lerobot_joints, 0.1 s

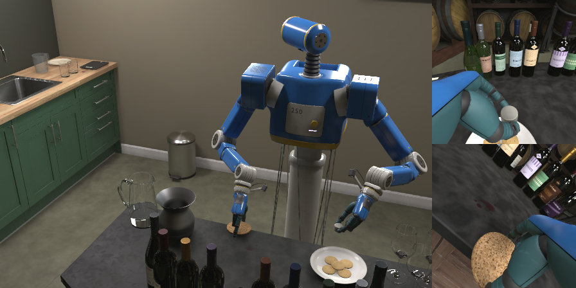R joints -6 31 -30 118 -4 -63 43, 444 -181 8, 8 0 -100, 100 -2 8, 67, tips 15 -9 123, 15 102 124, 6 44 72. L joints 5 44 -9 118 45 -56 56, 547 210 181, 16 -62 -76, -97 -25 0, 16, tips 15 -25 124, 15 -68 125, 6 -44 72. Torso joints 795. Base. Camera 1914 237 1127, -85 -30 -44, -33 94 0
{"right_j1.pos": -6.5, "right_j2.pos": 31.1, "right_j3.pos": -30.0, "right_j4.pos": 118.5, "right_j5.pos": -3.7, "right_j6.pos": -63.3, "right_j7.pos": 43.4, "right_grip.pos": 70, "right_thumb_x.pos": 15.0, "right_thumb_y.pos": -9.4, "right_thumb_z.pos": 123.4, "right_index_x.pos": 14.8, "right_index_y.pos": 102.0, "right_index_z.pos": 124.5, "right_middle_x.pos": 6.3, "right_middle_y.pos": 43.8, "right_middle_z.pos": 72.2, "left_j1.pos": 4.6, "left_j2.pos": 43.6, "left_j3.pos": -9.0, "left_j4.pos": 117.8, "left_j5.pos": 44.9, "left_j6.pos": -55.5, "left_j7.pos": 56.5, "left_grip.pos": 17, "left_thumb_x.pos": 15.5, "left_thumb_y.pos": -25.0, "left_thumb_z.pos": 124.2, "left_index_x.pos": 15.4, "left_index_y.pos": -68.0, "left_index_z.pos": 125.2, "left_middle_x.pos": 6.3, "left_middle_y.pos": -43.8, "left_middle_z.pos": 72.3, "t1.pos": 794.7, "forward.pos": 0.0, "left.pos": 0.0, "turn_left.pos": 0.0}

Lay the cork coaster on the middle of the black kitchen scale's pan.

{"right_j1.pos": -5.5, "right_j2.pos": 31.6, "right_j3.pos": -29.3, "right_j4.pos": 120.5, "right_j5.pos": -1.9, "right_j6.pos": -66.2, "right_j7.pos": 42.4, "right_grip.pos": 55, "right_thumb_x.pos": 15.2, "right_thumb_y.pos": -5.3, "right_thumb_z.pos": 124.4, "right_index_x.pos": 15.1, "right_index_y.pos": 98.6, "right_index_z.pos": 125.7, "right_middle_x.pos": 6.3, "right_middle_y.pos": 43.8, "right_middle_z.pos": 72.1, "left_j1.pos": 4.3, "left_j2.pos": 43.7, "left_j3.pos": -8.8, "left_j4.pos": 118.3, "left_j5.pos": 44.9, "left_j6.pos": -55.5, "left_j7.pos": 56.5, "left_grip.pos": 14, "left_thumb_x.pos": 15.5, "left_thumb_y.pos": -26.6, "left_thumb_z.pos": 123.9, "left_index_x.pos": 15.5, "left_index_y.pos": -66.0, "left_index_z.pos": 124.7, "left_middle_x.pos": 6.2, "left_middle_y.pos": -43.7, "left_middle_z.pos": 72.2, "t1.pos": 794.8, "forward.pos": 0.2, "left.pos": -0.2, "turn_left.pos": 0.0}
